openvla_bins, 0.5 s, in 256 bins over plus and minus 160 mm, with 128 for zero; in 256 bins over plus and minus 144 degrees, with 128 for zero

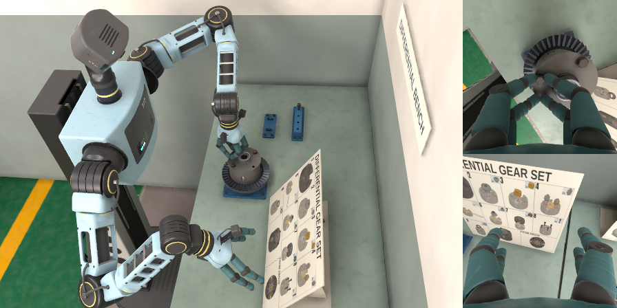R 46 254 1058, 76 36 54, 12 74 -66, 112, tips 18 -66 131, 19 65 131, -19 65 132, -19 -66 131. L 6 -7 1455, 9 65 75, 85 34 -40, 9, tips 19 13 131, 19 -12 131, -19 -7 129, -19 8 129. Base. Camera 1223, -8 -66 -75

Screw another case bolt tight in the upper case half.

128 128 128 128 128 128 254 128 128 128 128 128 128 128 128 128 128 128 128 124 118 138 133 163 168 0 128 128 128 128 128 127 128 129 128 128 127 127 128 128 128
